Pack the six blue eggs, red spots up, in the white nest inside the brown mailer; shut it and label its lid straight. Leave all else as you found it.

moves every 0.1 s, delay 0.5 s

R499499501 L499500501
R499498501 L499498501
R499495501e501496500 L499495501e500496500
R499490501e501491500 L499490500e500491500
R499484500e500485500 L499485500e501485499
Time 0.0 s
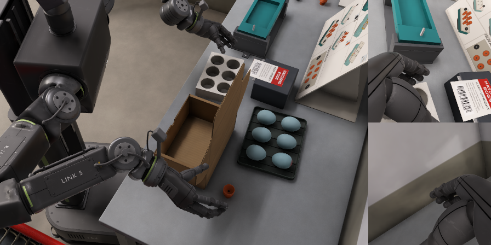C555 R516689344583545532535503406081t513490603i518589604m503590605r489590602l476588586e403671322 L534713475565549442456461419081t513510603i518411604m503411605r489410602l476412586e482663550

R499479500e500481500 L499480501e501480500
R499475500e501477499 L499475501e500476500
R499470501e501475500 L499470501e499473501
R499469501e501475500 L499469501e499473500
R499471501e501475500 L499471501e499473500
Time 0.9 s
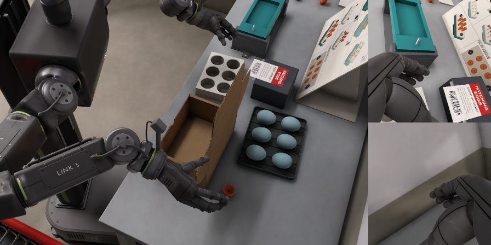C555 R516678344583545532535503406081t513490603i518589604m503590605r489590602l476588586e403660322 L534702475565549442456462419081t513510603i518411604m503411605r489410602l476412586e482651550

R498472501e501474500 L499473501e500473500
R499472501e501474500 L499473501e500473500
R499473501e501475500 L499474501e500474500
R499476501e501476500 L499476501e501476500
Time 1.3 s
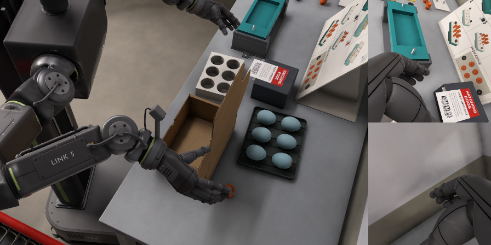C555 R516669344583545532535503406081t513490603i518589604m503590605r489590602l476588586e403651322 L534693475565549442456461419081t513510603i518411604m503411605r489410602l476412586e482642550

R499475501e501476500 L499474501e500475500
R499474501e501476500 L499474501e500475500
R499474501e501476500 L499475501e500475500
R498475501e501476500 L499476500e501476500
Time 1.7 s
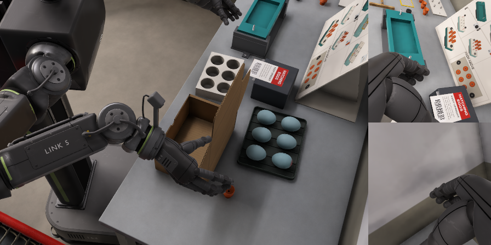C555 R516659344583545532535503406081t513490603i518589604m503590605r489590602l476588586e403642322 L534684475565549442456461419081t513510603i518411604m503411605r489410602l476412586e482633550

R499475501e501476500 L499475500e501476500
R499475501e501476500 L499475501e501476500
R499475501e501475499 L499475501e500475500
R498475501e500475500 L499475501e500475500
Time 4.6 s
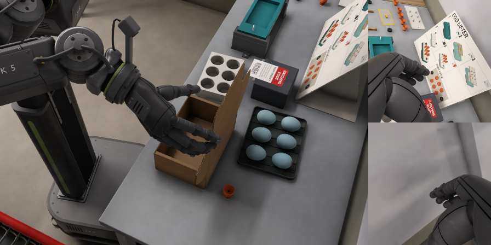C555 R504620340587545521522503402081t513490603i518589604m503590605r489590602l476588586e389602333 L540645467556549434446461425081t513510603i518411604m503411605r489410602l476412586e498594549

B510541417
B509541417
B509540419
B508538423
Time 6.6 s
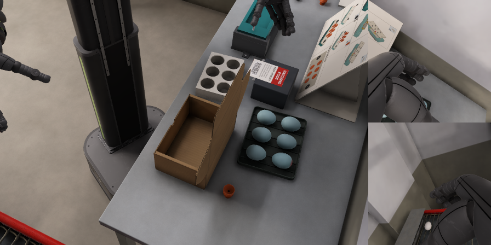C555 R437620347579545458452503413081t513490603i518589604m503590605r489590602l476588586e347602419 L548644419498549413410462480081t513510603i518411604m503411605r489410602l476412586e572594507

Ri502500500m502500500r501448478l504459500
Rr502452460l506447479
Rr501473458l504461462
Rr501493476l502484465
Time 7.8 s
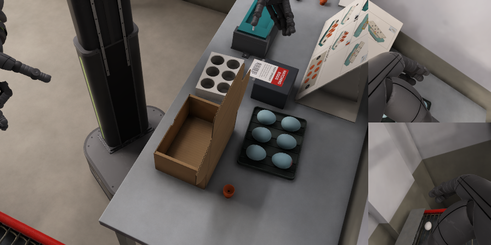C555 R438621347579546458452503412081t513490603i520587605m505589605r491534557l482533551e347602419 L549645419498549413410461480081t513510604i518412605m503411605r489411602l476413586e572594507

R541549518509481509500t500513500i500489500m500488500 L523531499501488521500t500497500i500502500m500503500
R541546523508480509500t500510500i500495500m500493500 L519530501501489521500t500486499i500507500m500505500e503514504
R542544527507479508500t500503500i500496500m500495500 L517529502500489521500t500504500i500500499m500502500l500501500e503512505
R543542529506479508500t500503500m500496500 L514527503500489521500i500499500l499499500
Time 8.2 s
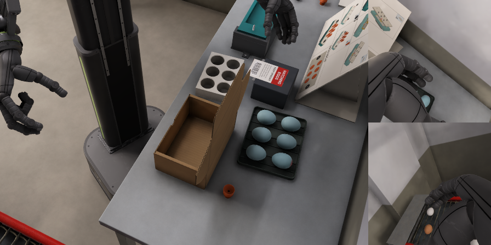C555 R447634350580555475465507407054t513505604i520571606m505574605r491534555l482532550e350608410 L556653417498549413421446471059t513496605i518426606m503425605r490425602l476423591e574600509

R543541531505479508500t500505499i500495499m500496499 L512526503499489521500t500507500l500499500
R543539534504478508500t500501500i500499500m500498500 L510525503499489521500
R542537537503478507500t500501500 L508524503499489522500
R541535540503477507500 L506521503498489522500
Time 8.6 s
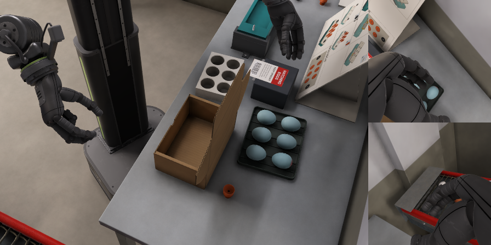C555 R462651358576564499487514402032t513517605i520561606m505562605r491534555l482532550e358624399 L563664416497549413442428461045t513486604i518430605m503428605r490427602l477426592e575605512

R540533542502477506500 L505518502498489521500
R538531544501477506500 L504516501497489521500
R536530546500478506500 L503515500497489521500
R535529548500478506500e541525493 L502513499496488520500
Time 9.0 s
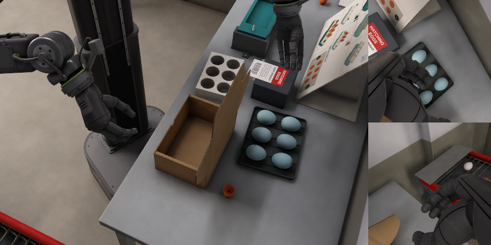C555 R477666369567571522511520403027t513519604i520559605m505559605r491534555l482532550e370640391 L567673417496548412468416456053t513493605i518428606m503428605r490427602l477425592e576610513

R533528550500477506500 L502510499495488520500
R531527551499477505500 L501508498495488519500
R529526553498477505500 L501507497494488519500
R527525554497477505500 L502505496494487519500
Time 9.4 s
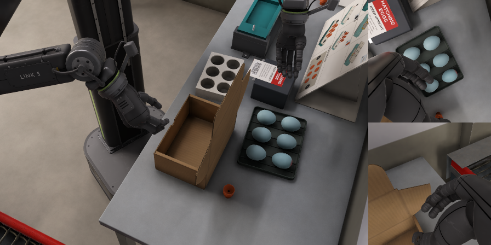C555 R490677385553575540535523409028t513519604i520559606m505559605r491534555l482532550e383652388 L569679417496544410497410456053t513493604i518428606m503428605r490427602l477425592e576614515

R526525556496477504500 L503504495494486519500
R524525556495478504500 L504502494494486518500
R522525557494478504500e545515508 L504502494494485518500
R520525558493478504500e545514510 L505500494494485518500
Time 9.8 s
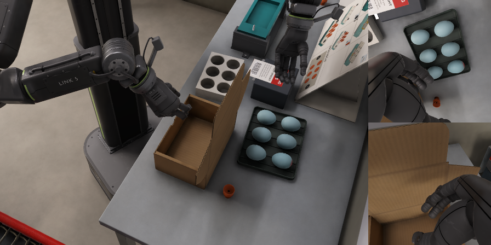C555 R501688403535579551557525422028t513519604i520559606m505559605r491534555l482532550e398660387 L570682416500538407525410463053t513493604i518428606m503428605r490427602l477425592e576618517

R518525559492478503500e545513513 L506500494494485517500
R517525559491479502500e545514517 L507499493494485516500
R517526559490481501500e545514521 L508499493494484516500
R517526559488482500500 L509499494494483516500
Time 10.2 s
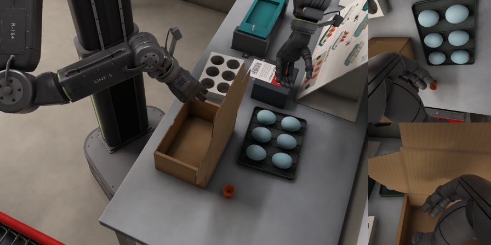C555 R509697422516583554575525439028t513519604i520559606m505559605r491534555l482532550e413667390 L572684413509532406550417476053t513493604i518428606m503428605r490427602l477425592e576622517

R519527559487485498500 L510499494494483516500
R523527557485488494500 L510499495494482515500
R525524551486493491500 L511500495495482515500
R525517540489499488500 L511500496496482515500
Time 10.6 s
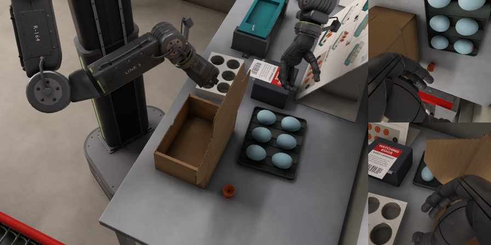C555 R516706443500589546588522457028t513519604i520559606m505559605r491534555l482532550e429672395 L575684411520528406569428493053t513493604i518428606m503428605r490427602l477425592e576625518

R520510527493502489500e516510526 L511501496497482515500
R511505514e508505514 L511502496497482515500
R504501505499501496500e503501505 L511503497498481514500
Re500500501 L512505498498481514500
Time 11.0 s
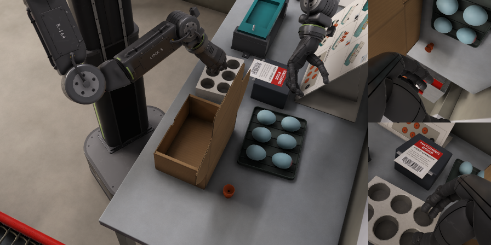C555 R523716462498595531594512469028t513519604i520559606m505559605r491534555l482532550e443677407 L580684409535527410581442514053t513493604i518428606m503428605r490427602l477425592e576627519

L511505500499481514500
R498500500 L510507502500481515500
L509508503501482515500
L508509503502482515500
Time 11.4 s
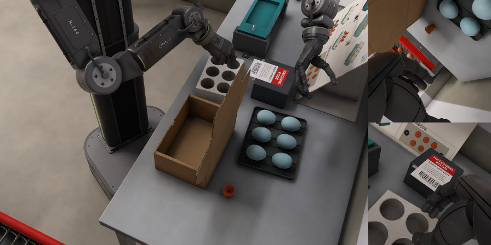C555 R529719469508597525594501467028t513519604i520559606m505559605r491534555l482532550e447680414 L585685408548532418584459534053t513493604i518428606m503428605r490427602l477425592e576628517

L507511504503482515500
L504512504503482516500
L502513506504482516500
L499513506505484517500
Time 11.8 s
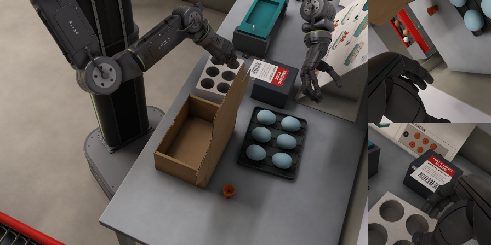C555 R529719469508597525594500467028t513519604i520559606m505559605r491534555l482532550e447680414 L590688409559541431580474553053t513493604i518428606m503428605r490427602l477425592e577624514

L497513507506485517500
L495514507507485517500
L493515507507485517500
L490514507507485518500
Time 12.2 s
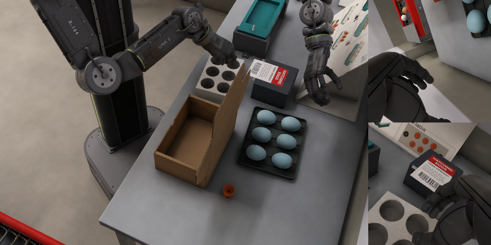C555 R529719469508597525594500467028t513519604i520559606m505559605r491534555l482532550e447680414 L592693410563555446571487569053t513493604i518428606m503428605r490427602l477425592e577620509

L487514507508486518500
L483512507508489519500
L481512508508491519500
L481509507507493517500
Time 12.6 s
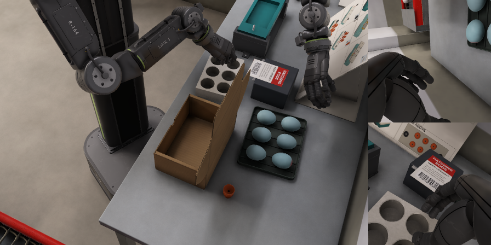C555 R529719469508597525594500467028t513519604i520559606m505559605r491534555l482532550e447680414 L591699413559571462559495581053t513493604i518428606m503428605r490427602l477425592e576616504

L482508505507495514500
L483506504506495512500
L484505504505496512500
Re501499500 L484505504505495512500e500506499
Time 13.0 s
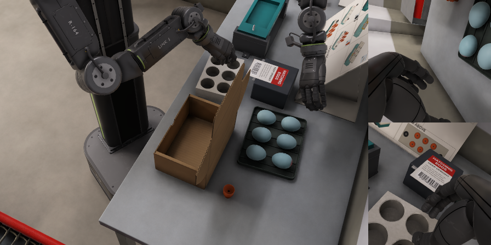C555 R529719469508597525594500467028t513519604i520559606m505559605r491534555l482532550e447680414 L586704416545586477547499588053t513493604i518428606m503428605r490427602l477425592e575612499

Re501500498 L485505504505496511500e502512505
L483506505506496512500e504522514
L479502505506496515500e504520516
L478503506506497515500e504522514
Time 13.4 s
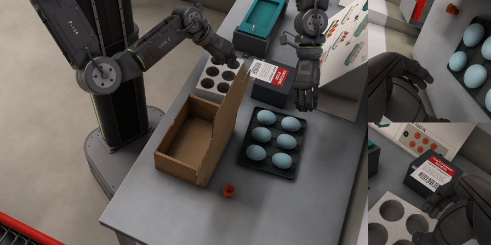C555 R529719469508597525594500467028t513519604i520559606m505559605r491534555l482532550e447680414 L580707418532594485541500591053t513493604i518428606m503428605r490427602l477425592e574612496

L485502504
hold
hold
hold
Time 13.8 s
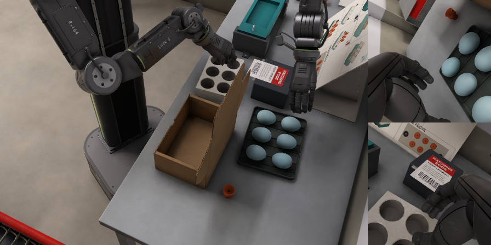C555 R529719469508597525594500467028t513519604i520559606m505559605r491534555l482532550e447679414 L576709419521598492536500593053t513493604i518428606m503428605r490427602l477425592e575617499

hold
hold
L497499501
R497499500 L496499501
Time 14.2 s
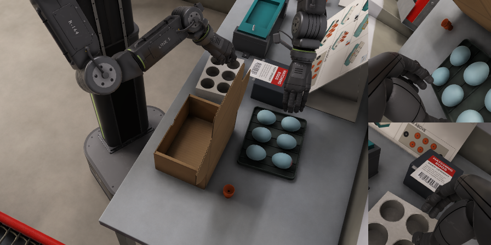C555 R529719469508597525594500467028t513519604i520559606m505559605r491534555l482532550e447680414 L573710420513599495534500594053t513493604i518428606m503428605r490427602l477425592e576620501

hold
hold
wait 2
R499512500
R500524499
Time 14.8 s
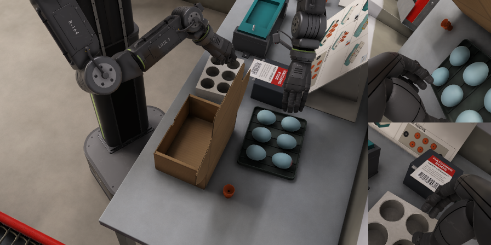C555 R529719469508597525594500467028t513519604i520559606m505559605r491534555l482532550e447680414 L572710420513599495534500594053t513493604i518428606m503428605r490427602l477425592e576620501

R500533499
R500533498
R499528499500499500500
R499524499t500503500i500496500m500497500
R499520500t500505500i500494500m500495500
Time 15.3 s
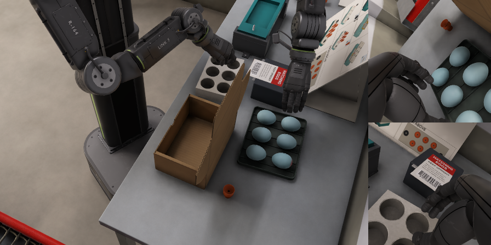C555 R529723469508597525594501467028t513519604i520559606m505559605r491534555l482532550e446681415 L572710420513599495534500594053t513493604i518428606m503428605r490427602l477425592e576620501

R498517500i500494500m500495500e500502504
R498511500t500504500i500494500m500495500e501501502
Rt500504500i500494500m500495500e501500500
R499501500t500504500i500494500m500495500
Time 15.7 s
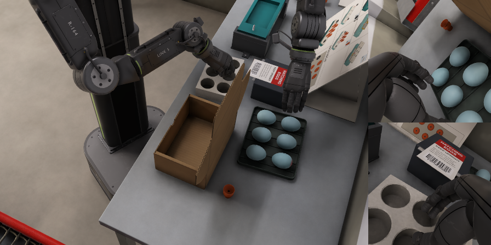C555 R529733468508597525595501468027t513520604i520559606m505559605r491534555l482532550e444683417 L572710420513599495534500594053t513493604i518428606m503428605r490427602l477425592e576620501

Rt500504500i500493500m500495500
Rt500504500i500493500m500495500
Rt499500500i500498499m500494500
Rt500504499i499496498m500498499
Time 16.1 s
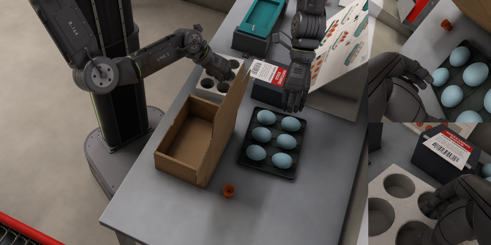C555 R529738468508597525595501468014t513525604i520551606m505553605r491534555l482532550e444684418 L572710420513599495534500594053t513493604i518428606m503428605r490427602l477425592e576620501

Rt501510497i499495497m500498498r500500498l501501498
Rt501513496i499497498m500498498
Ri500498498r500500497
Rt501511497l501500498
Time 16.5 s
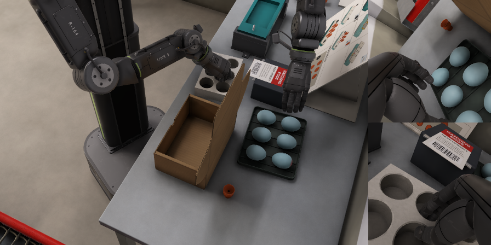C555 R529738468508597525595501468008t513526605i520546607m505548606r491534555l482532550e444684418 L572710420513599495534500594053t513493604i518428606m503428605r490427602l477425592e576620501

R499497500i500498498r500500498
R499482500
R498465499i499498498m499497498r500500498l500500498
R496450492499501500500e505486481
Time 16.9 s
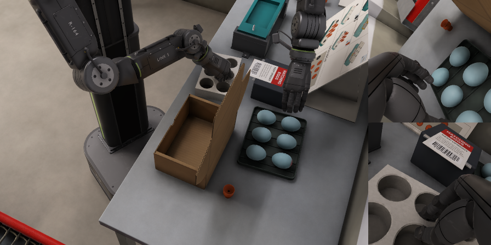C555 R529738468508597525595501468007t513526605i519544606m505547605r492534553l482533548e444684418 L572710420513599495534500594053t513493604i518428606m503428605r490427602l477425592e576620501

R493445482498502502500
R489449467497503503500t502511497i500498498r500500498l500500498
R485457455497503503500
R482467445498504503500
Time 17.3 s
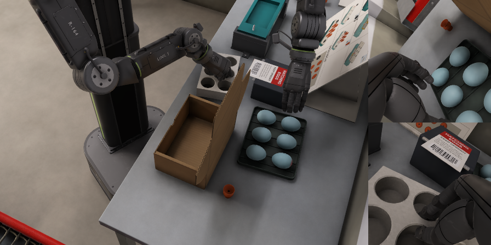C555 R530733468508597525595500468007t512526605i520544606m505548605r492534551l483533547e444683417 L572710420513599495534500594053t513493604i518428606m503428605r490427602l477425592e576620501

R480474440498504502500e473477461
R479482437499503501500t503511497r500501499l500501499e467477462
R478487435500503500500e461477465
R478493435501503499500e457479470
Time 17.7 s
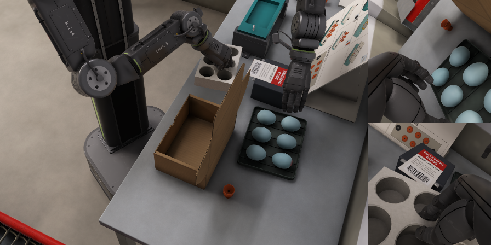C555 R527716459506597522594502465007t512526605i520544606m505548605r492533549l482533544e444677407 L572710420513599495534500594053t513493604i518428606m503428605r490427602l477425592e576620501

R478497435
R478502435501502498500
R478504436502502497500r500501499l500501500
R480505444
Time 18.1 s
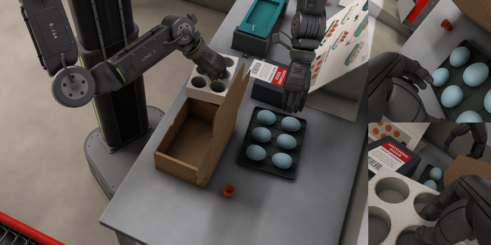C555 R520708437506598521592503461007t512526605i520544606m505548605r492534548l482534543e433670394 L572710420513599495534500594053t513493604i518428606m503428605r490427602l477425592e576620501

R484504454501502498500
R490503472
R495502487500501499500
R498500498
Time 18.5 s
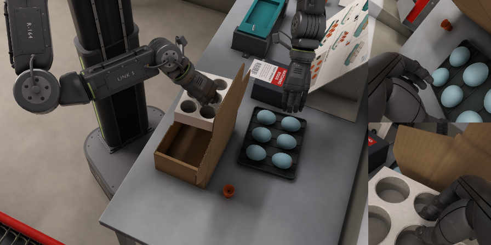C555 R513708414508597522591502459007t512526605i520544606m505548605r492534548l482534543e417663387 L572710420513599495534500594053t513493604i518428606m503428605r490427602l477425592e576620501

hold
hold
hold
hold
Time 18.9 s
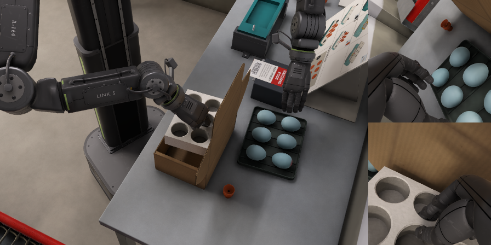C555 R509710402511597523591500458007t512526605i520544606m505548605r492535547l482535543e410659385 L572710420513599495534500594053t513493604i518428606m503428605r490427602l477425592e576620501

R502506499500505500500
R504514498500509500500
R505524497500510500500e508514508
R503532499500507500500
R501537499
R499540500
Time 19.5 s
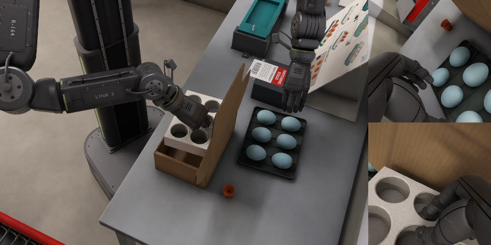C555 R509710402511597523590500457007t512526605i520544606m505548605r492535547l482535543e410660385 L572710420513599495534500594053t513493604i518428606m503428605r490427602l477425592e576620501

R498541500
R496539501
R491529500
R484517499
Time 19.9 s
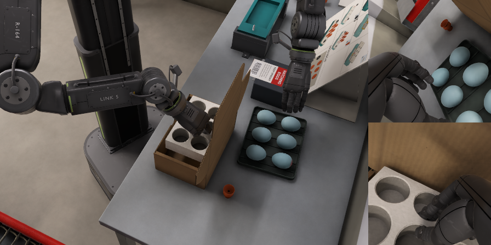C555 R511719401513597522586500448007t512526605i520544606m505548605r492535547l482535543e412665388 L572710420513599495534500594053t513493604i518428606m503428605r490427602l477425592e576620501

R479507497
R477503496
R477501492e483491495
R478501488 L496499499
